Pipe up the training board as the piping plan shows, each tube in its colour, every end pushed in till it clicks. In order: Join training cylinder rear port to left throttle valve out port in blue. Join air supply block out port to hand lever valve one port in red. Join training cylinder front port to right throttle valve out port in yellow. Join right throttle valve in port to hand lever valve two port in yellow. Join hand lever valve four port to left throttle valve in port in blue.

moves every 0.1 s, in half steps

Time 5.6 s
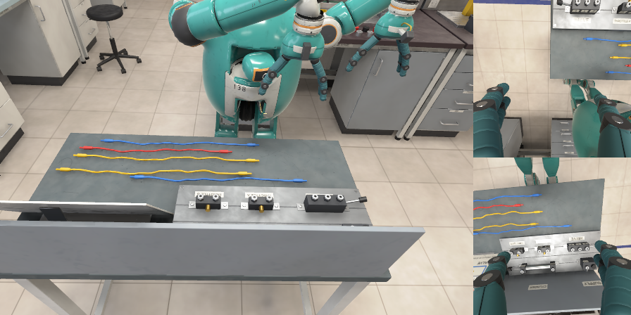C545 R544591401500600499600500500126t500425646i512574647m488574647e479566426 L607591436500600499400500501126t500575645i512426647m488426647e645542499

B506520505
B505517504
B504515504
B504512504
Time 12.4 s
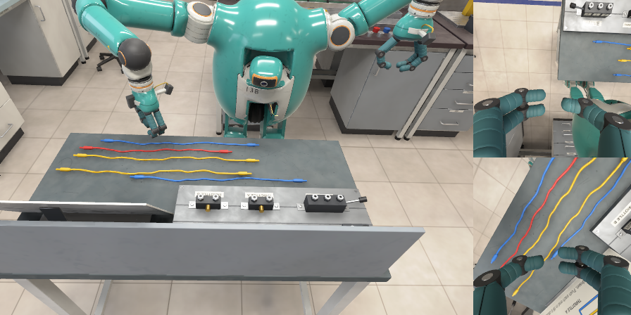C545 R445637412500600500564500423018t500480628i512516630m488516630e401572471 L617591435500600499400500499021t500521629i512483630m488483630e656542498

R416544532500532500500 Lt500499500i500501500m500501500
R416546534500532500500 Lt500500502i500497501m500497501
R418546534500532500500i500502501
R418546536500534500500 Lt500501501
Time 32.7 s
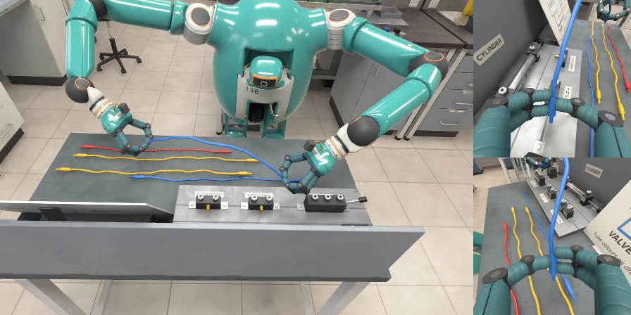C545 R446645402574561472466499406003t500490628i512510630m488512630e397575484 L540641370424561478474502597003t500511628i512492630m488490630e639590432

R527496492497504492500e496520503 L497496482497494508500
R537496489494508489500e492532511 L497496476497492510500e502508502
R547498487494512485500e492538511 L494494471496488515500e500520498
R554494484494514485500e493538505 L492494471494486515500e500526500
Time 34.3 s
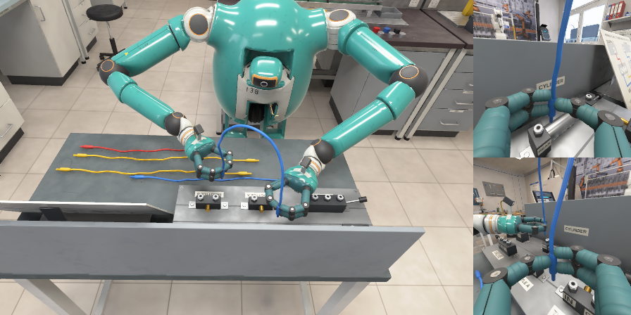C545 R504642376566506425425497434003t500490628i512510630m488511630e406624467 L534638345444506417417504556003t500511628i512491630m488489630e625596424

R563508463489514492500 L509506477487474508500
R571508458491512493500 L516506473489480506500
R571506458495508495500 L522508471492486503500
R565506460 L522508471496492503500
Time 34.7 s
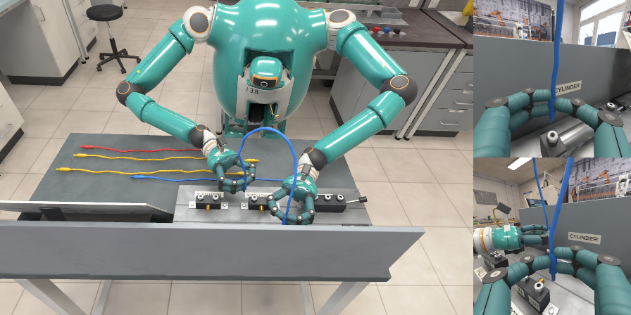C545 R519643367560498420420498440003t500490628i512510630m488511630e420636456 L539640339456498410410504544003t500511628i512491630m488489630e621602423

R554506468 L519506475
R537506478 L516504484
R520504487 L511502490
hold
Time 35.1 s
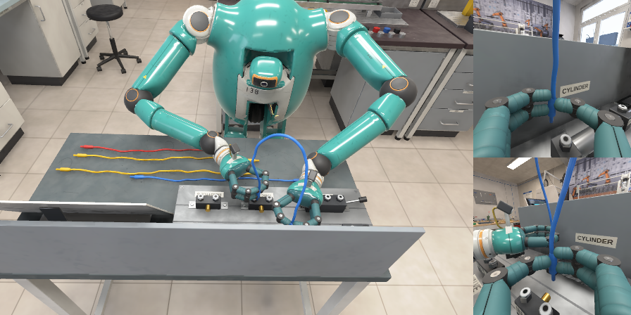C545 R527644363560498420420498440003t500490628i512510630m488511630e428638449 L542640335456497410410503544003t500511628i512491630m488489630e621604424

hold
hold
hold
hold
R496504515 L495504511504500499500e498490498
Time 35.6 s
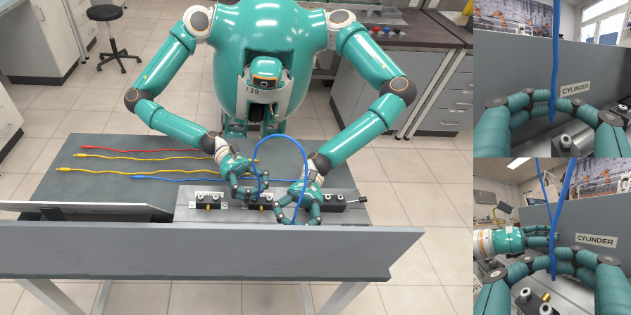C545 R526644363560498420420498440003t500490628i512510630m488511630e428638449 L541641336456498410410503544003t500511628i512491630m488489630e621604424

R492508527500500502500 L491506521506500499500
R490508528 L491504523506500499500
R493508521 L493506519506500499500
R495510519502500500500 L494506515506502499500
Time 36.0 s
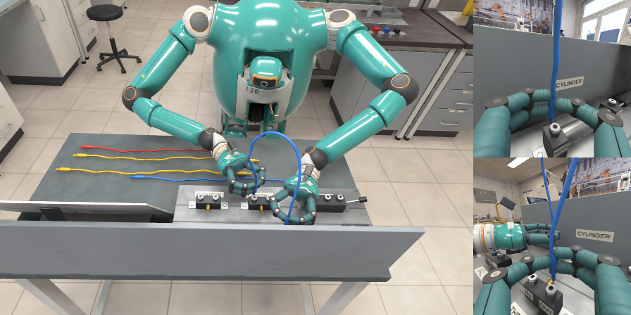C545 R525646369560499420420497440003t500490628i512510630m488511630e425638453 L540642340456502410410502544003t500511628i512491630m488489630e622602424

R496508515 L493508511506502499500
R499510506 L495510505
R504512497 L493510497
R507512493 L495510491
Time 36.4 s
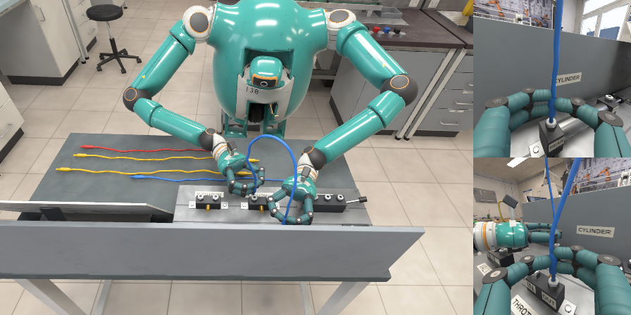C545 R525648370560499420420498440003t500490628i512510630m488511630e425640454 L538644341455504411411501545003t500511628i512491630m488489630e621602423

R505510493 L495510491
R503508495 L497510494
R504506497 L495508497
R506506497 L495506497
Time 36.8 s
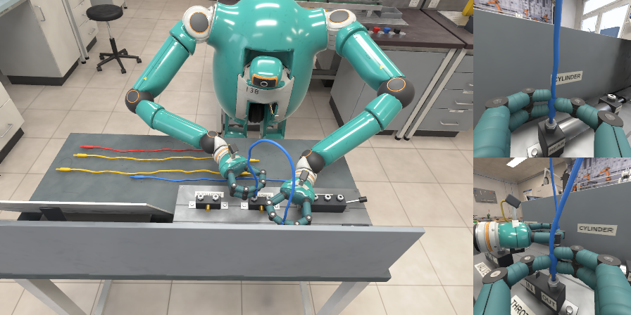C545 R526650369560499420420498440003t500490628i512510630m488512630e427641454 L538646340456504411410501545004t500511628i512491630m488489630e620604423

R503506495 L497506496
R500508498 L498508498
R498510502 L500510502
hold
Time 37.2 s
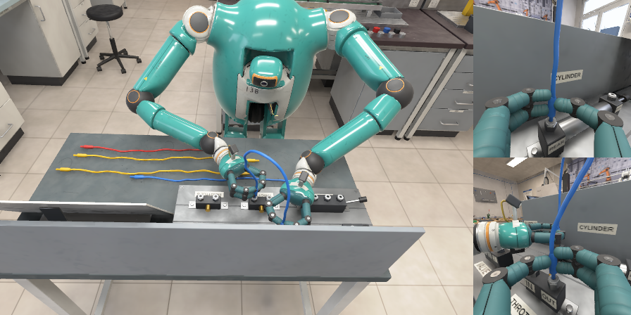C545 R526651369560499420420498440003t500490628i512510630m488512630e427642455 L538647340456504411410501545004t500511628i512491631m488489630e619605423

R500506500
hold
hold
R500514500 L500514500
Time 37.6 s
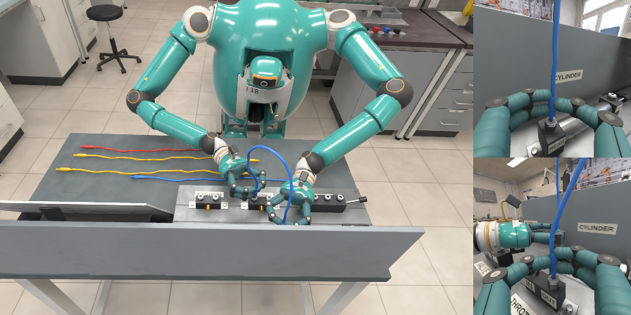C545 R526651369560499420420498440003t500490628i512510630m488512630e427642455 L538647340456504411410501545004t500511628i512491631m488489630e619605423

R500522500502500502500 L500524500
R500528500 L500526500502500500500e492510499
R500530500504500501500 L500534500506500499500
R500536500 L500540500506500497500
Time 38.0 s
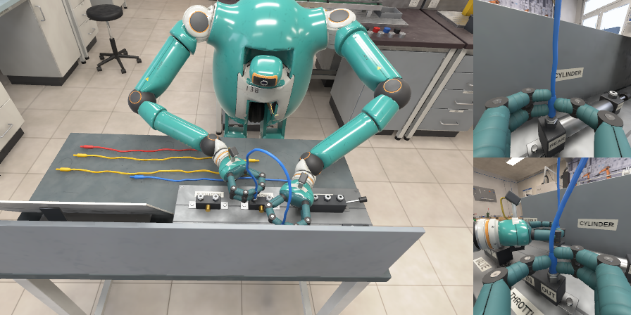C545 R526653369560500420420497440003t500490628i512510630m488512630e428643456 L538648340456504410410501544004t500511628i512491630m488489630e618606423

R502534498505500503500 L500544502506500497500
R500534498 L500542500
R500532498 L498534498
R500522498504498499500 L498524498
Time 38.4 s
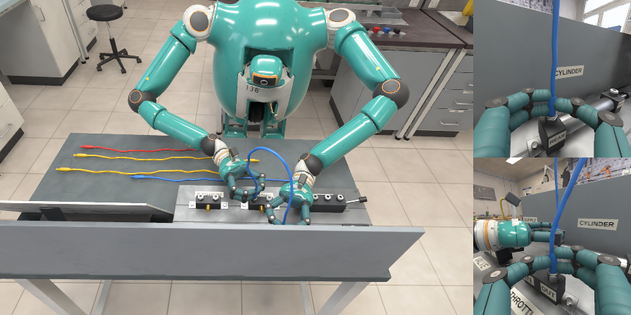C545 R526654369559501420420496441003t500490628i512510630m488512630e428643455 L538650340456504410410501544004t500511627i512491630m488489630e618607423

R500510498502498498500 L498512498502502500500
R500502498500500498500 L498504498
R502498498 L498498498498500500500
R502496498
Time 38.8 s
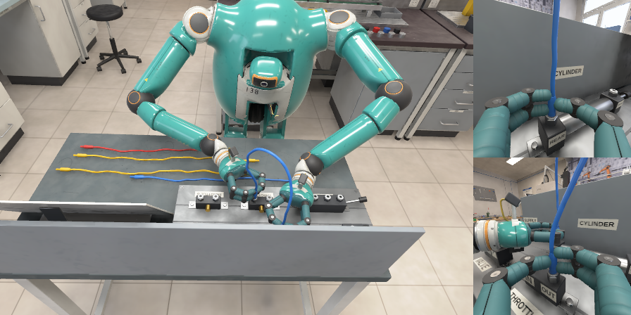C545 R526653369560501420420497440003t500490628i512510630m488512630e427643455 L538649340456504410410501544004t500511627i512491630m488489630e619607423

R500498500
R500504500 L498506498500500500500
R502510500 L498512500502500500500i500516491m500516491
R502508500t500510493i500490494m500490494 L498508500t500489493i500510494m500511494
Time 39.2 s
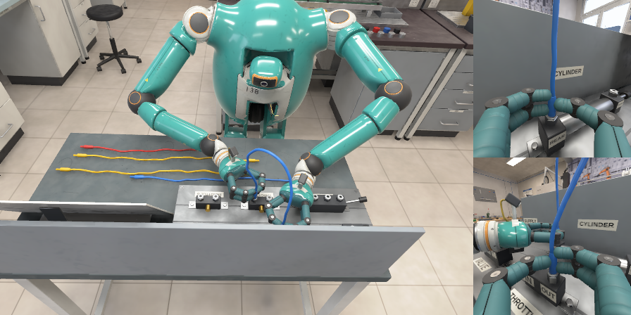C545 R526653369560500420420497440003t500490628i512510630m488512630e428644456 L538649340456504410410501544004t500511628i512491630m488489631e619607423

R502502500t500499499i500500498m500499498 L498504498500500500500t500500499i500499498m500501498
Rt500492502i500507500m500506500 Lt500507502i500492500m500494500
Rt500490502i500508500m500507500 Lt500509503i500491501m500493500
R500502500t500490503i500508501m500507501 Lt500509503i500491501m500493500
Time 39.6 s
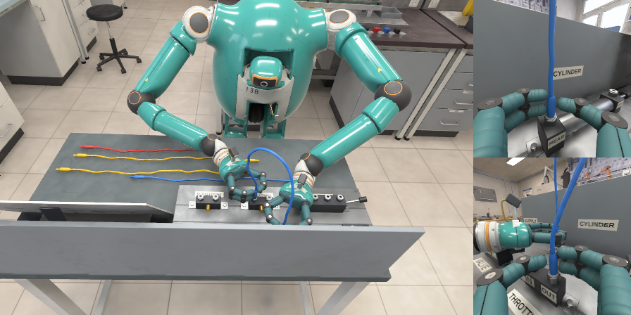C545 R526653369560500420420497440014t500484629i512515630m488516630e428643455 L538649340456504410410501544013t500516629i512486630m488485630e619607423

Rt500496501i500504501m500503501 L500502500t500504501i500495501
Li500499500m500498500
Lt500499499m500500501
R500506500i500499500m500499500 L502506500m500501501
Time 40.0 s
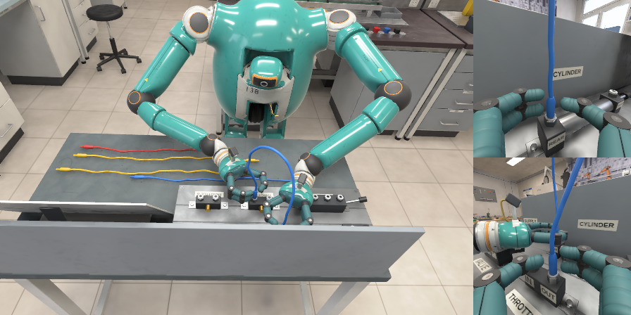C545 R526653369560500420420497440021t500480630i512519631m488519631e428643455 L537649340456504410410501544021t500520629i512482631m488481631e619607423

R500508500t500501500 L502508500m500501500
hold
hold
hold
R495500507 L503500510e504492499
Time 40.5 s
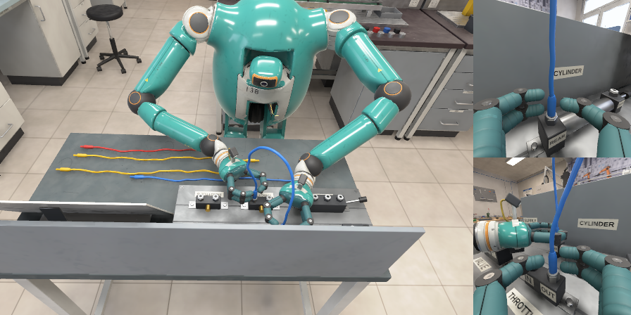C545 R526654369560500420420497440020t500481630i512518631m488518631e428644456 L538650340456504410410501544020t500519629i512482631m488482631e619607423

R488496516 L507496519
R480484527 L514484528
R471476535502498500500 L516474540502502500500
R458470542505494503500 L514468553506506499500
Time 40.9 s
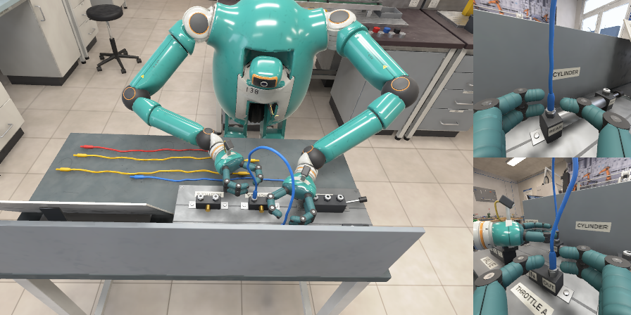C545 R521650374560501420420498440020t500481630i512518631m488518631e422640458 L540646346455505411411501545020t500519629i512482631m488482631e624603425

R446470546507490507500 L507472560510512497500e540452512
R438478545511484508500 L497480563513518492500
R433488540514480512500 L489488562517522490500
R430492536516478516500 L483492563519524489500
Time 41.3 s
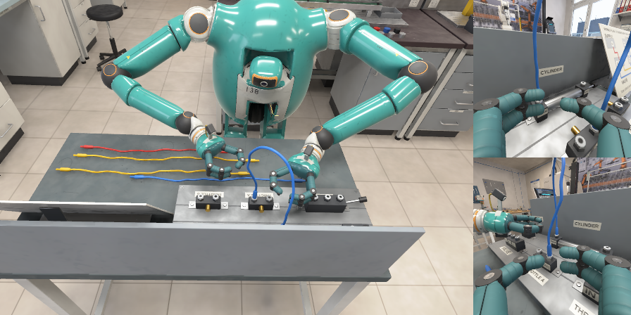C545 R508645384568511428427497431020t500481630i512518631m488518631e406623465 L540641360446516418417501555020t500519629i512482631m488482631e632592427

R428494537516478516500 L479494562518526487500
R428496535516478516500 L476496558518526485500
R424498535517476520500 L474496558518528485500e490430501
R424498533515476520500 L476496558518526483500e474416500
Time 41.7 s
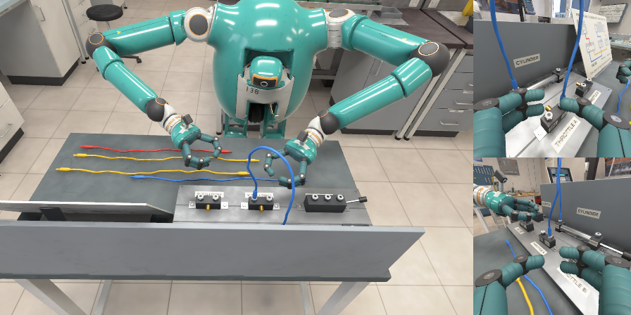C545 R492645393576530443441497420020t500481630i512518631m488518631e397604477 L534641374433532433430501571020t500519629i512482631m488482631e633579429

R424498533515478520500e483460551 L478498556518524481500e464412499
R422500533513478522500 L476500556518524481500e452412501
R422502535513478522500 L474502556517524479500e444418502
R422500533511480523500 L473500554515524478500e436420505
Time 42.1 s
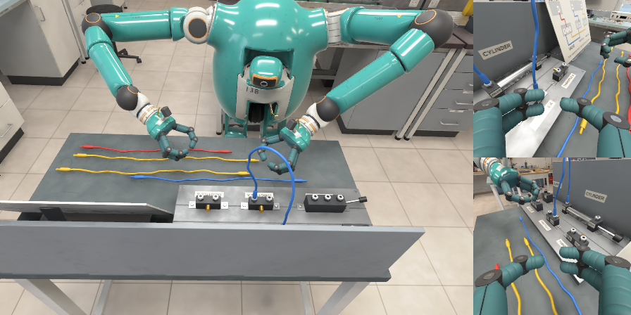C545 R475645401578548460455498411020t500481630i512518631m488518631e394594486 L528641387428550451445501583020t500519629i512482631m488482631e623560429

R422504533512480525500 L473506554517524475500e430428506
R420504532512480525500 L473504552515522476500e427434510
R420506532512480525500 L473504550513522476500e425442513
R418508532510480527500 L471508549510522474500e421452513
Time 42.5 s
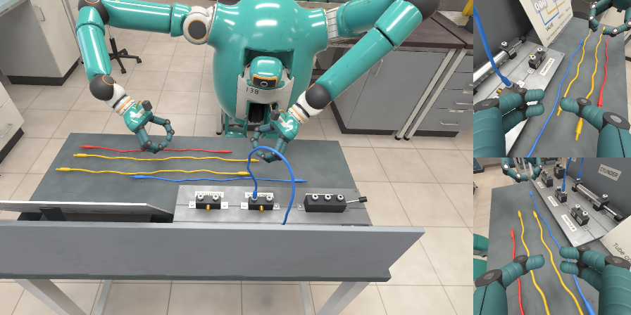C545 R457646408572565476469498405020t500481630i512518631m488518631e395581490 L522642399432567470461501592020t500519629i512482631m488482631e607546431

R419510530508482529500 L472512546510520474500e421458515
R415510528508482529500 L468510547510520472500
R413516531508482529500 L468516547508520471500
R411518529507484531500 L466518545508518471500
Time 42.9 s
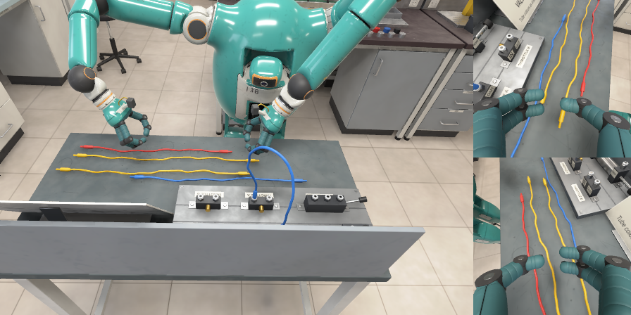C545 R440649415561578487482499402020t500481630i512518631m488518631e396574491 L516645409442580484473501596020t500519629i512482631m488482631e590538435

R409518527505484532500 L466520543508518471500e429496510
R411522527505486532500 L466524541506518471500e434508505
R411526525505486534500 L465528537504516469500e436518501
R408526521503488532500 L464528533504514469500e434524501
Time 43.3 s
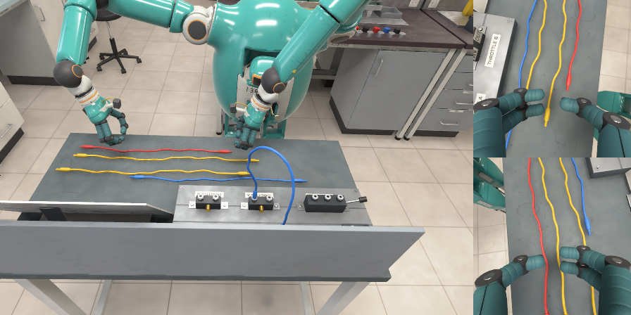C545 R417654421538592497494499400020t500481630i512518631m488518631e397570491 L508652421463593495488501599020t500519629i512482631m488482631e575539437

R408530519503490532500 L464534531504512469500e428532502
R409530517501492534500 L464536527504510469500
R411532515501492532500 L463536522502508469500
R423530511500494528500 L468534517500506474500
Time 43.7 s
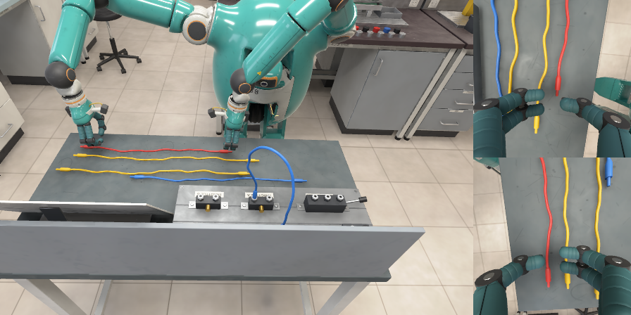C545 R396661425515599500501500400020t500481630i512518631m488518631e397570492 L500660427486599500496500600020t500519629i512482631m488482631e558547438

R434528507499496524500 L473530512501504478500e454546501
R454520505501498518500 L483522507502502484500e471540496
R472512502500500512500 L488514504501502490500e480524501
R488504502 L494506503
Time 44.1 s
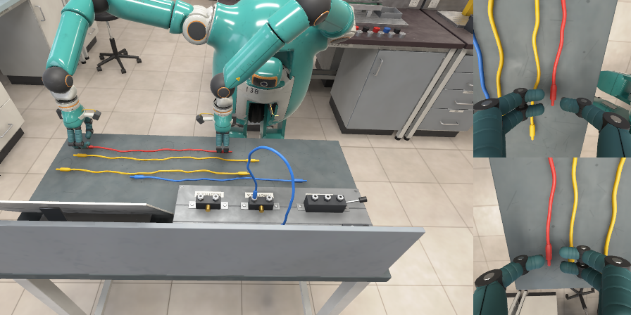C545 R385666426501600500503500400020t500481630i512518631m488518631e396573492 L496665429500600501498499600020t500519629i512482631m488482631e550555438

hold
hold
hold
R500500498
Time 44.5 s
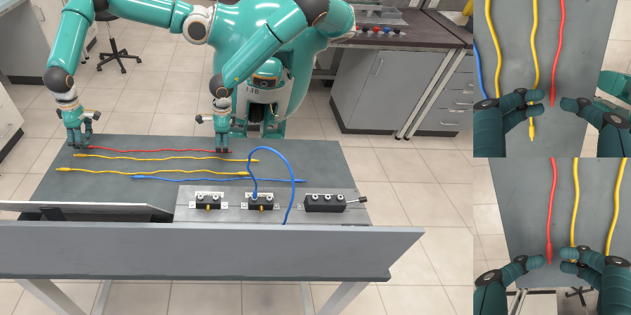C545 R385666426501600500503500400020t500481630i512518631m488518631e396573492 L496665429500600500498500600020t500519629i512482631m488482631e550555438

hold
L500498498
hold
hold
hold
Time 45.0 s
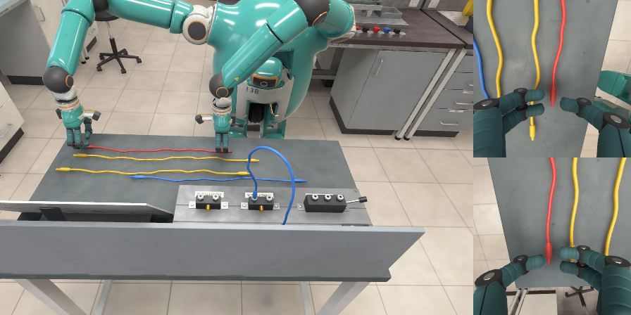C545 R385666426501600500503500400020t500481630i512518631m488518631e396573492 L496665429500600500498500600020t500519629i512482631m488482631e550555438

R503510504502502500500 L498512500
R503520506502504500500 L498524502
R503528508500504500500 L501534504
R501528508500504502500 L501534504
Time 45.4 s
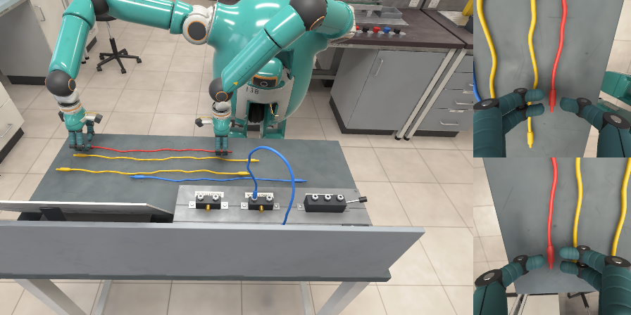C545 R385670427501600500501500400020t500481630i512518631m488518631e396575492 L496670430500600501498499600020t500519629i512482631m488482631e549559438

R501520508 L499524510
R501512510 L500512516
R500508512 L501506518498498498500
R500506512 L500506516
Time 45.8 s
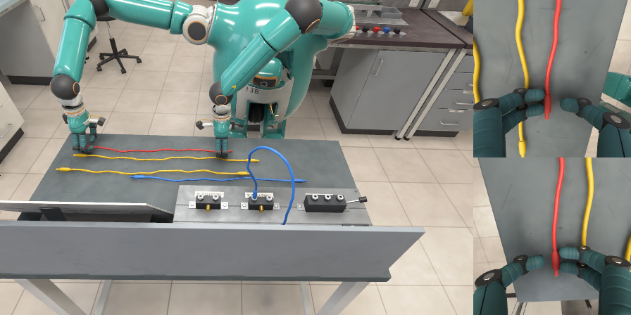C545 R385673429500600501500501400020t500481630i512518631m488518631e396576492 L496673432500600500498500600020t500519629i512482631m488482631e546560439

R499506508 L499506510500500500500
R500506502 L499508504
hold
R500502500
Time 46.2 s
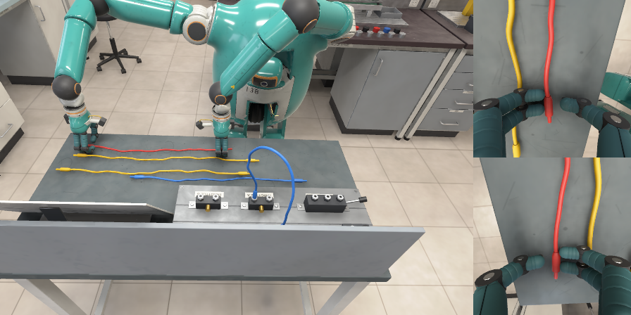C545 R385674430500600501500501400020t500481630i512518631m488518631e396576492 L496675434500600500497500600020t500519629i512482630m488482631e545560439

hold
hold
hold
hold
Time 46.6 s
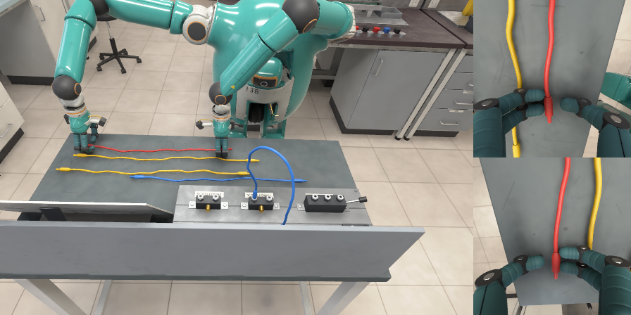C545 R385674430500600501500501400020t500481630i512518631m488518631e396576492 L496675434500600500497500600020t500519629i512482630m488482631e545560439

R500498500
R500496498
hold
R500498500
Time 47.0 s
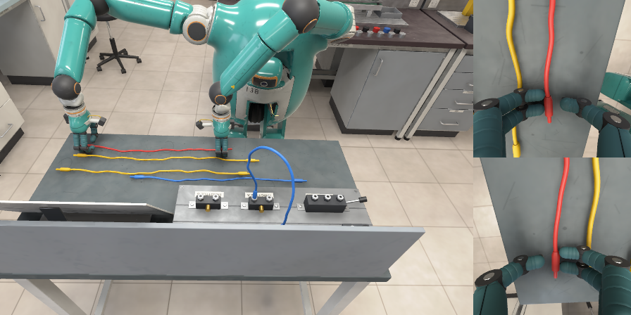C545 R385674430500600501500501400020t500481630i512518631m488518631e396575492 L496675434500600500497500600020t500519629i512482630m488482631e545560439

hold
hold
R500502500
R500504500 L500502500
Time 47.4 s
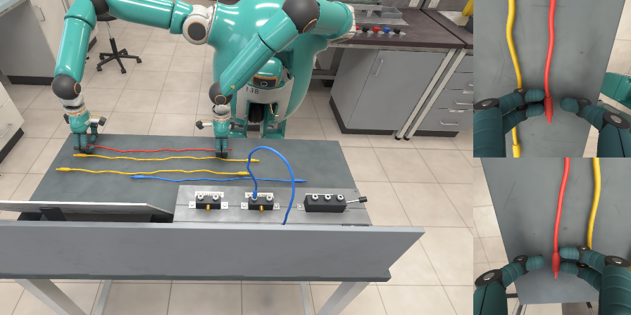C545 R385674430500600501500501400020t500481630i512518631m488518631e396575492 L496675434500600500497500600020t500519629i512482630m488482631e545560439

R500504500 L500504500
R500506500 L500506500
Rt500505500i500495500m500495500 Lt500496500i500504500m500505500
Li500504501
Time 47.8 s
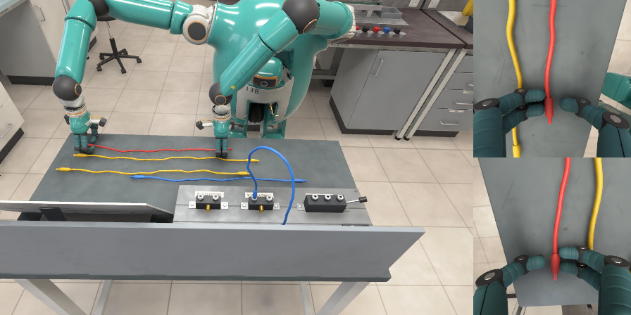C545 R385675430500600501500501400016t500483630i512516631m488516631e395576492 L496675434500600500497500600017t500518629i512484630m488484630e545561439

Ri500495500m500495500
R500504500t500503500i500495500m500495500 Lt500497501i500504501m500505501
Rt500503500i500495500m500495500 Lt500497501i500504501
R500506500t500503500i500495500m500495500 Lm500505500
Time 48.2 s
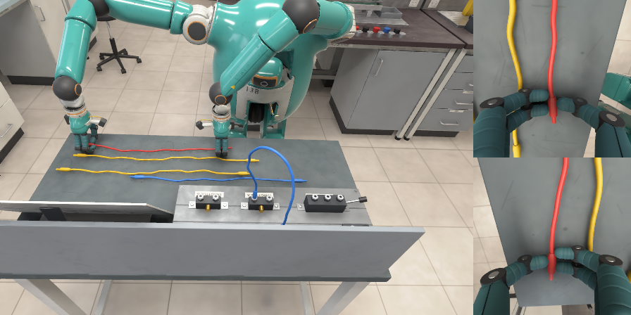C545 R385675430500600500500500400007t500486630i512511631m488511631e395576492 L496675434500600500497500600009t500514630i512488630m488489631e545561439

Rt500501498i500499499m500498499 Lt500501500i500504500m500505500
Rt500509494i500492496m500492496 Li500505500m500500499
Rt500516489i500487492m500487492 Lm500499500
Rt500518487i500485491m500485491 Li500505500
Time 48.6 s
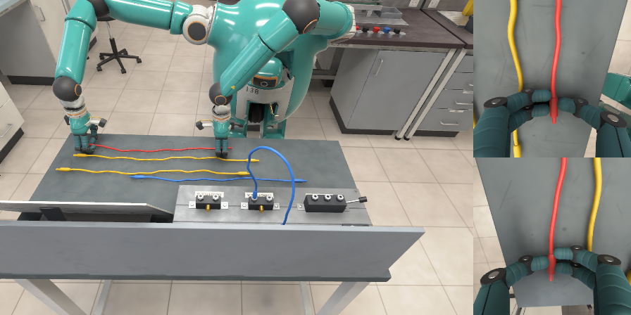C545 R385675430500600500500500400004t500489628i512510630m488510630e395577492 L496675433500600500497500600008t500515629i512491630m488490630e545561439

Rt500517489
Li500502500
R500506502 Lt500493497i500504498m500505498
L500504502t500486492i500509494m500511494
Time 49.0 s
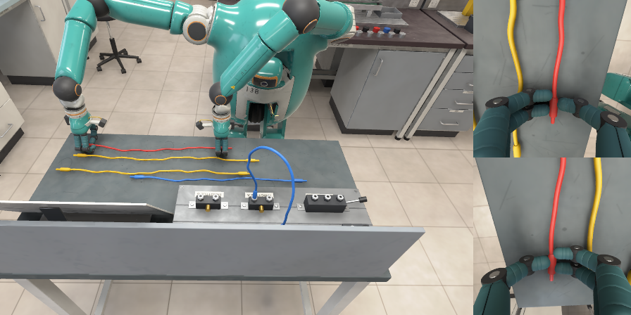C545 R385675430500600500500500400003t500489628i512510629m488510630e395577492 L496675434500600500497500600006t500514629i512492630m488490630e545561439

Lt500480488i500514491m500516491
L500504502m500515491
Li500515491
hold
L500506502m500515491
hold
R500508502
L500504502
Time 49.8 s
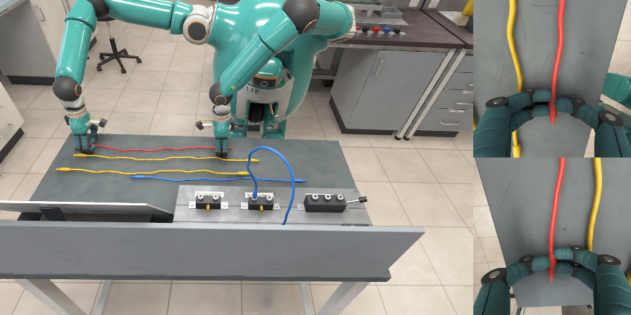C545 R385675430500600500500500400003t500489628i512510629m488510630e395577492 L496675434500600500497500600003t500512628i512492629m488491630e545561439

hold
hold
R502500500500500498500 L504498499
R504492497501500494500 L505490495500500502500
R510480486500500488500 L512478484499498506500t500485490i500514492m500514492
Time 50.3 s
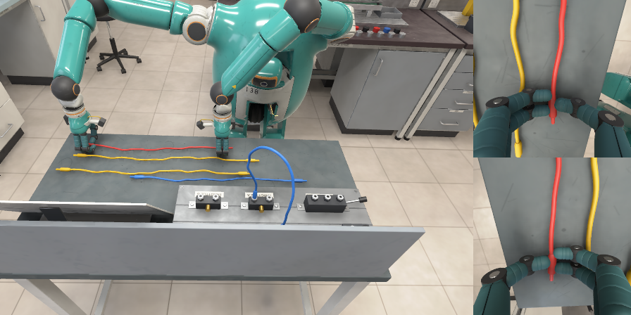C545 R386674429503600501500501400003t500489628i512510630m488510630e395576492 L496673433499600500497500600003t500512628i512492630m488491630e546560439

R517470477499500480500 L519470475499496510500t500488493i500512494m500512494
R526468472500500472500 L529468464500494514500
R532468467499502468500 L534468457501492518500
R536470467499502466500 L538468456499490518500t500486491i500514491m500514492
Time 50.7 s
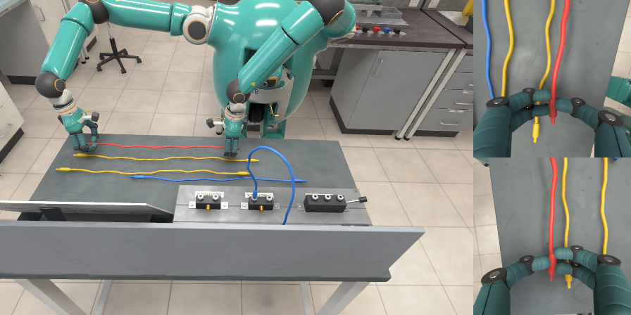C545 R393666423525597500499500400003t500489628i512510630m488510630e395581491 L502666424487599499492500600004t500512628i512492631m488491631e558553435

R540472468499500464500 L538468456499490518500t500484490i500515490m500515491
R544472469499500464500 L540470454499492520500t500482489i500517489m500517490
R548474471499502464500 L542474454497492521500
R553474474499502464500 L544474453497490521500t500483488e572482492
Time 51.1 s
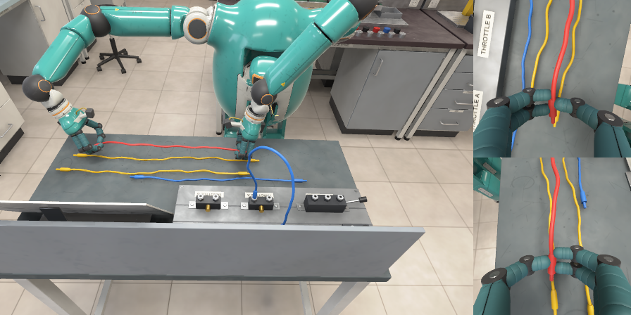C545 R404660416550586498498499400003t500489628i512510630m488510630e394590487 L511659413472596495485501599003t500511629i512492632m488491631e574548431

R555476476499502464500 L546472451497490521500m500517489e578486493
R559476477499504464500 L546472451495492521500e586496492
R565476477499504464500 L547472449495490521500
R568476478497504464500 L547472447495490521500
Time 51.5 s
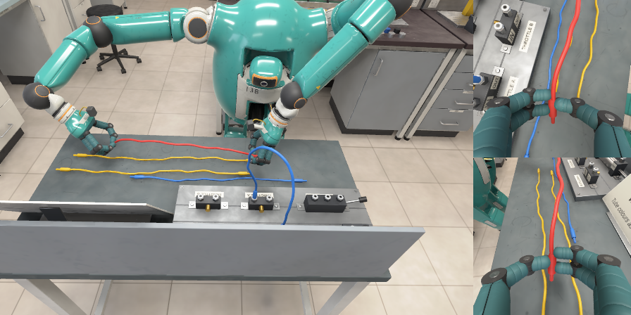C545 R418654411572570496496499400003t500489628i512510630m488510630e395597484 L521652401457590489478501597003t500511628i512492632m488491631e593547429

R572480480497504464500 L547476447495490523500
R578480481497506464500 L549476445493490523500
R584480482497506466500 L548476443493490523500
R586480482497508466500e506554511 L548476439492488525500
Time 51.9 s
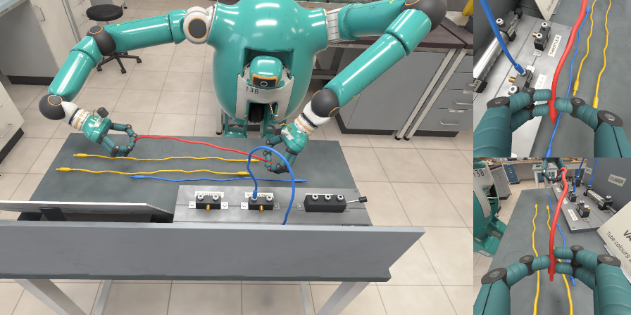C545 R436648406587548492492498400003t500489628i512510630m488510630e395605484 L532645388443580481470501595003t500511628i512492632m488491631e615553429

R589482483497508468500e512580514 L546480439492488525500
R591486485496508470500e516580514 L542482441491490523500
R595484484494510473500e522576511 L538480440489490524500
R597488484497510476500e525570508 L533484447489488524500
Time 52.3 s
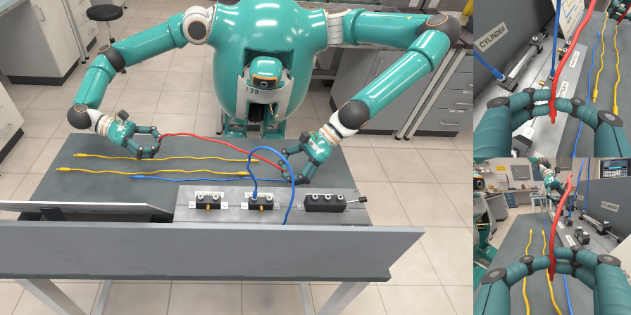C545 R454645403594530486486497401003t500489628i512510630m488510630e399621487 L540641376433569472463502593003t500511628i512492632m488491631e633566432

R599488484497510478500 L529486449489488524500
R598490482495512480500 L522490454489490522500
R600492482495512482500 L518492457489490522500
R598494482496512486500 L515492462489490520500
